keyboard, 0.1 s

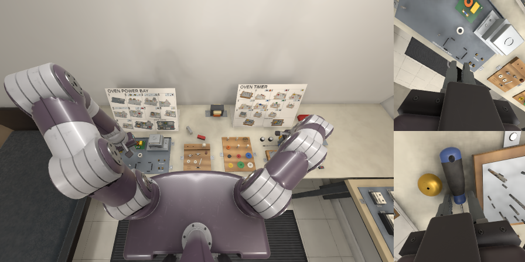R 551 876 382, -1 100 0, 1 0 -100, 35. L -331 695 273, 0 100 0, 88 0 47, 14. Base. Camera 902, 0 87 48, 100 0 0

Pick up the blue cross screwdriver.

R> f3
